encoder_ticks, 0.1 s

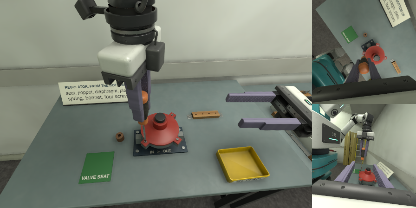R joints 5 66 -6 105 155 -74 97, 374 -201 240, 0 100 0, 100 0 0, 71. L joints 147 11 -124 103 -35 70 134, 366 33 246, 0 0 -100, 95 -33 0, 29. Torso joints 369. Base. Head 0 46. Camera 150 0 490, 70 0 -72, 0 -100 0
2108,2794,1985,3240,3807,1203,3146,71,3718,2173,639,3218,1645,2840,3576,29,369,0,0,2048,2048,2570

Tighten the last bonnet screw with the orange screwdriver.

2109,2794,1984,3239,3807,1203,3147,71,3715,2173,638,3221,1642,2836,3574,0,369,0,0,2048,2046,2569
